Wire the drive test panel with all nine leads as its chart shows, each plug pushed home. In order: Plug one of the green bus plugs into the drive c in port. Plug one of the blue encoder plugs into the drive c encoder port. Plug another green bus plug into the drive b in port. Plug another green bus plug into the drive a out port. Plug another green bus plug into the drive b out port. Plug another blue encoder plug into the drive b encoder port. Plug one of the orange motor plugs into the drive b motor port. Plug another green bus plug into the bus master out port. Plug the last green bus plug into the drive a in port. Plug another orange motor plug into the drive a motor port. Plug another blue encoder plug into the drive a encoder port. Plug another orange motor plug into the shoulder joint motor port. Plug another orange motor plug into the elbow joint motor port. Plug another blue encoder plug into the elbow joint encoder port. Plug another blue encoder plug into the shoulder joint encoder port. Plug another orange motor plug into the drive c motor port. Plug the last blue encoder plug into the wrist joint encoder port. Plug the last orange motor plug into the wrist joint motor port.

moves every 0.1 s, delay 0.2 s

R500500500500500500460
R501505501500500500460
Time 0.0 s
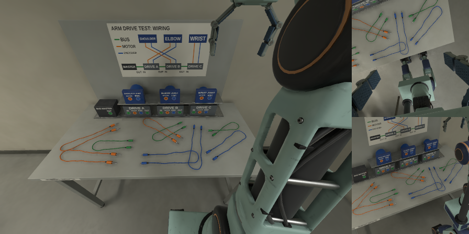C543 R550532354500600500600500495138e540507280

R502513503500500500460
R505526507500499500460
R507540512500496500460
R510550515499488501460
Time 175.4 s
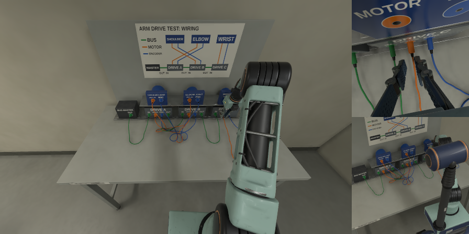C543 R588645412498596528599499512022e557537322

R485491464492458497500
R486494466493458498500e504491489
R485495468494457499500
R484497468494457501500
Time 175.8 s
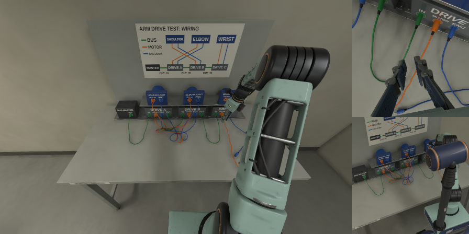C543 R582639395492598516576495564022e559528312

R486499469495458502500
R485501469496458504500
R484503469496458505500
R484506468497458506500
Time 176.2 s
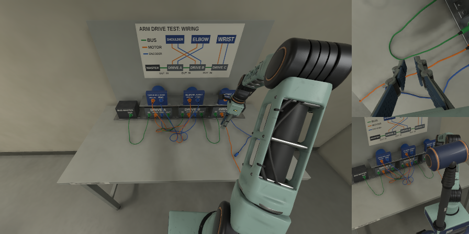C543 R575638381486599502522501598022e561524307

R483509468498459508500
R483516468498464508500
R484524470499470508500
R488524480499481505500
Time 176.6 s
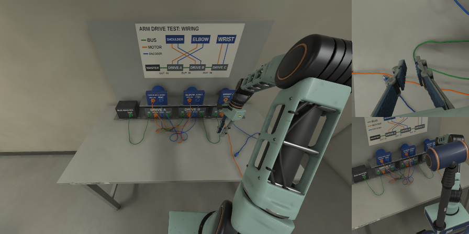C543 R568640367481597488460503591022e565523304

R494518491
R498510497
hold
hold
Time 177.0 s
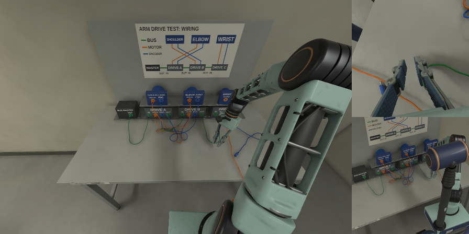C543 R563649358479596481434501575022e568526306

hold
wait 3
R501500501
hold
hold
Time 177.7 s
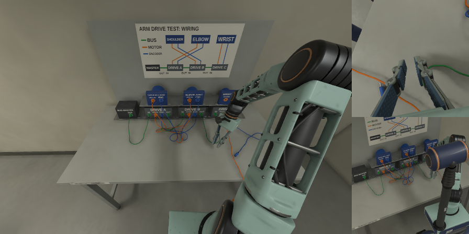C543 R563650358479596481435501576022e568526306

hold
R493499499
R486498499501500501500
R484500500
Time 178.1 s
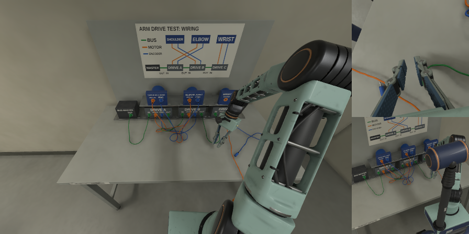C543 R563650358479596481435501576022e568526306

R486503499
R491503499
hold
hold
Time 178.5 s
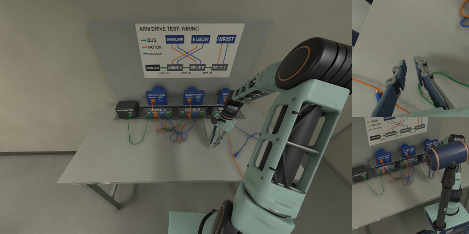C543 R556651358478596481435500576022e566525306

hold
B499497500
B498491500
B497484500
B496478500
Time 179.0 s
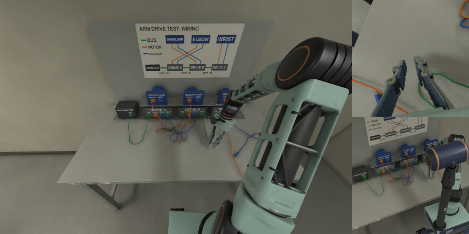C543 R556651358478596481435500576022e566525306

B495473500
B494469500
B493467500
B493466499
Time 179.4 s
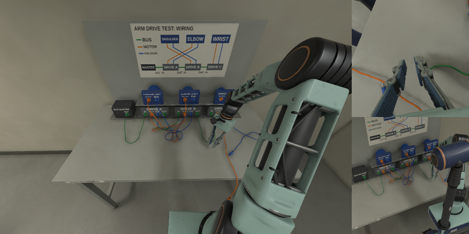C543 R556651358478596481435500576022e566525306

B493467499
B494468500
B494471500
B495475500
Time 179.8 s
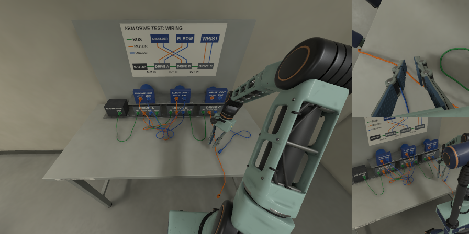C543 R556651358478596481435500576022e566525306

B496480500
B497485500
B498492500
hold
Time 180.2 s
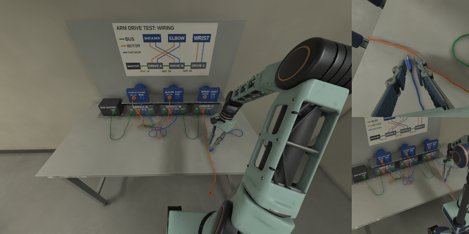C543 R556651358478596481435499576022e566525306

hold
hold
hold
R501513501
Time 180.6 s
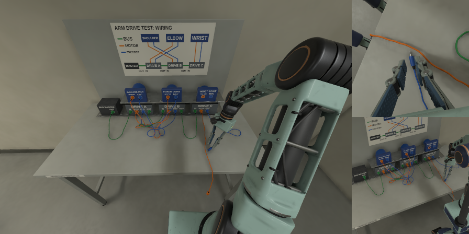C543 R556651358478596481435499576022e566525306

R501525503500501499500
R500524502
R500515501
R500509500
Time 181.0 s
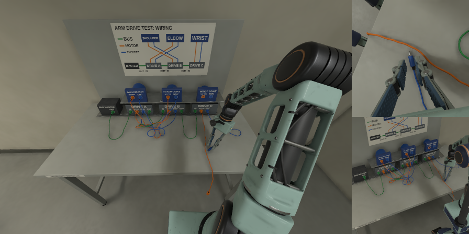C543 R557656358478596481435500576022e567528309

R500507500500500500478
R500505499
R500503500
R500502500
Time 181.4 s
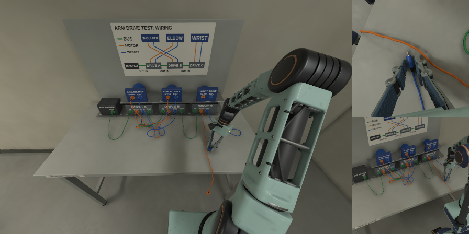C543 R557661358478596481435500576022e568531311

hold
hold
hold
hold
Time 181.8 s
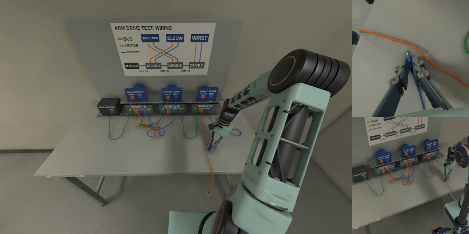C543 R557662358478596481435500576012e569531312

R500494500
R500484501
R501467502
R501455504500501500500
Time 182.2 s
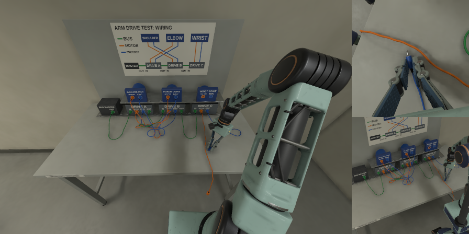C543 R557660358478596481435500576012e568530311

R501448509500508498500
R503446515500516496500
R504450522500527494500
R505457528500536492500
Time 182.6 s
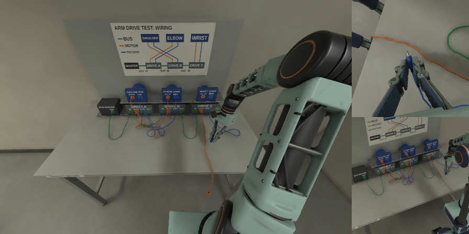C543 R557640361479597484442501582012e564522303

R505467532500540492500
R506475535502542493500
R506483536503542495500
R506487535503541496500
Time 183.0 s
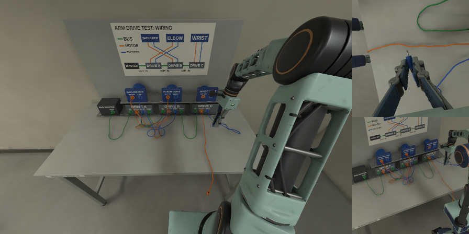C543 R560623374484599494493505600012e557517299

R506491536504542497500
R506493537505543498500
R506496538506542500500
R506498539507542501500
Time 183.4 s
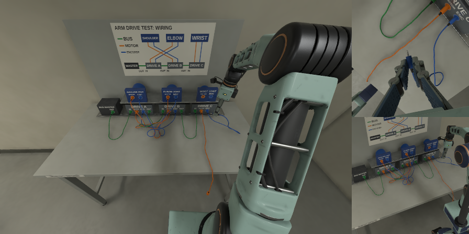C543 R562617390491599507554499584012e553519303

R506500541507541503500
R505501544508540504500
R505505546507536504500
R503508544506530504500
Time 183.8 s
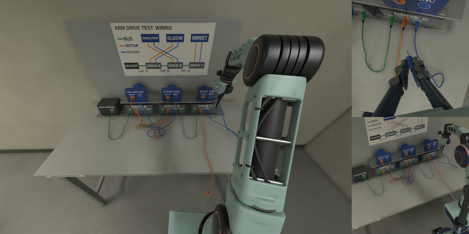C543 R565616407496598520593496536012e549523310

R501509534505518503500
R500507521
R501503509
hold
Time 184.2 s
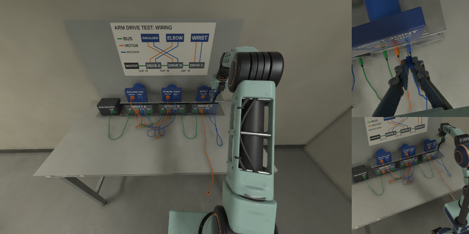C543 R566620424500596527600500500012e547532320

hold
hold
R500499504
R500499509
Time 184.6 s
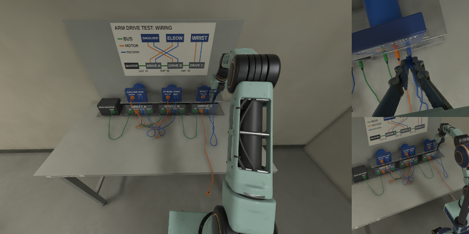C543 R566620425500596528600500500012e547534322

R500500510
R500500509
R499500507
R499500506
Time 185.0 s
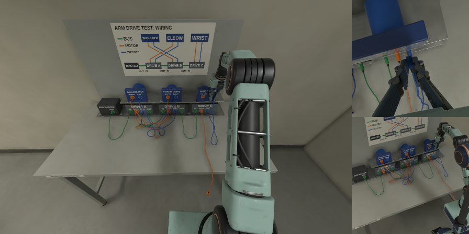C543 R566620429500596528600500500012e547537324

R500500504
hold
hold
R500500505
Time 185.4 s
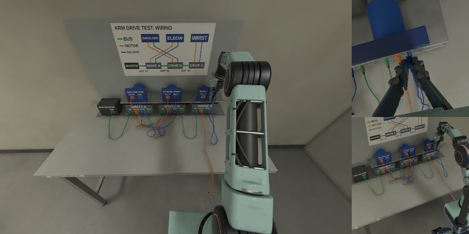C543 R566620430500596527600500500012e547539326

R500501508
R500501509
R500500508
R500500509
R500500510
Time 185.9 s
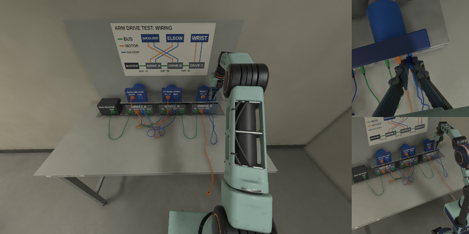C543 R566620432500596527600500500012e548541328

R500501511
R500500508
R500500509
R500500508
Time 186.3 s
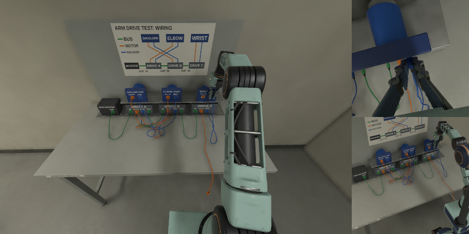C543 R566620433500597526600500501012e548543330

R500501504
R500501500
hold
R500500500
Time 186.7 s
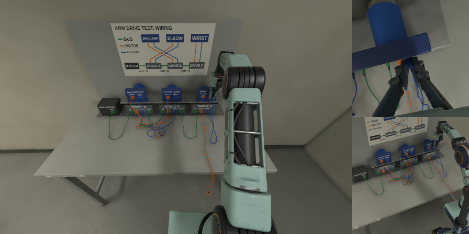C543 R566620433500596526600500501012e548543329

hold
hold
R500500500500500501510
hold
hold
